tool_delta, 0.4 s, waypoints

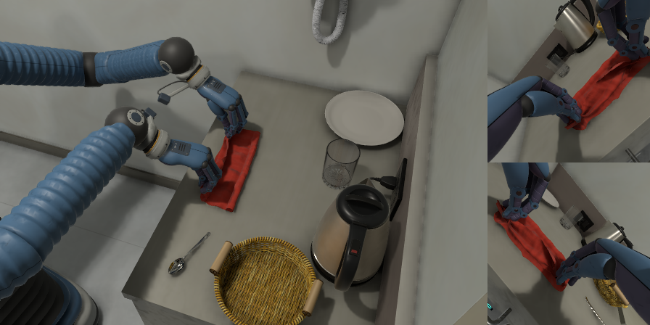R -97 814 619, 22 97 -2, 97 -22 -9, 0, tips 14 33 144, 23 43 143, 6 45 142, -11 42 138. L -40 814 780, 20 98 -9, -88 22 42, 0, tips 14 -33 144, 23 -41 142, 6 -42 142, -11 -41 137. Camera 1613, 0 77 64, 100 1 0

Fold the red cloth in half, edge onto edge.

R498502506500499502500t501512499i498493497m500497498r500500500 L499498506501499499500t501490499i498505497m500503498r500500500
